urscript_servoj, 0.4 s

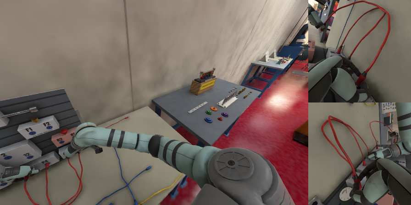R joints 54 12 -41 84 58 -79 -25, 551 51 130, 58 -14 -81, 0 99 -17, 3, tips 16 28 91, 15 48 92, 5 38 53. L joints 47 21 5 56 79 -105 -68, 600 266 57, 32 14 -94, 5 98 17, 9, tips 17 -24 91, 15 -54 92, 5 -38 53. Torso joints 291. Base. Head -38 31. Camera 107 -54 637, 64 -52 -57, -61 -79 5
servoj([0.9349, 0.2169, -0.7208, 1.4599, 1.0110, -1.3765, -0.4298]) # right
rq_move(247) # right
set_thumb([0.016, 0.028, 0.091]) # right
set_index([0.015, 0.048, 0.092]) # right
set_middle([0.005, 0.038, 0.053]) # right
servoj([0.8138, 0.3659, 0.0882, 0.9758, 1.3752, -1.8265, -1.1915]) # left
rq_move(225) # left
set_thumb([0.017, -0.024, 0.091]) # left
set_index([0.015, -0.054, 0.092]) # left
set_middle([0.005, -0.038, 0.053]) # left
set_torso([0.291])
set_base([0.000, 0.000, 0.0000])
set_head([-0.6564, 0.5413])

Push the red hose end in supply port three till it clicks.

rq_move(255) # right
set_thumb([0.017, 0.048, 0.077]) # right
set_index([0.020, 0.031, 0.080]) # right
servoj([0.6045, 0.3326, 0.1944, 1.2348, 1.4425, -1.6708, -1.3530]) # left
rq_move(220) # left
set_thumb([0.015, -0.022, 0.091]) # left
set_index([0.015, -0.056, 0.091]) # left
set_middle([0.005, -0.037, 0.061]) # left
set_base([0.000, 0.000, 0.0006])
